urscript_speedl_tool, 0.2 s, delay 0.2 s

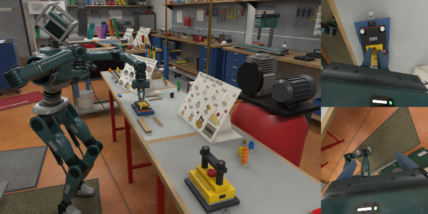R -408 390 1260, 0 100 0, -18 0 -98, 110. L -130 538 1579, -1 100 1, 100 1 -1, 16. Base. Camera 622, 0 36 93, 100 1 0

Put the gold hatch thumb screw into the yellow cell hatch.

speedl(in_tool([0.000, 0.000, 0.000, 0.00, 0.00, 0.00]), a=5) # right
rq_move(0) # right
speedl(in_tool([0.009, 0.001, 0.026, 0.09, 0.00, 0.00]), a=5) # left
rq_move(255) # left
set_base([0.000, 0.000, 0.00])
